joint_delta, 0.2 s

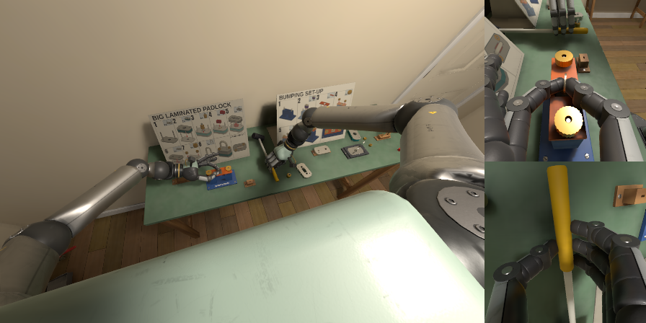R joints 71 57 -106 89 -49 15 30, 464 -280 886, -8 43 -90, 0 90 44, 12, tips 0 -16 145, 23 14 146, 0 14 146, -23 13 147. L joints 42 36 -69 78 -44 32 109, 484 -7 952, -10 -94 -33, -99 12 -5, 0, tips 0 7 143, 23 -77 146, 0 -6 145, -23 -78 145. Torso joints 888. Base. Head -16 58. Camera 119 -21 1600, 50 -15 -85, -28 -96 0

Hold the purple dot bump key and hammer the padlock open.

R520462494532449394570488t500521490i500488496m500487495r500488495 L500499498496500499499500t500481489i500500500m500530481r500500500 E501500
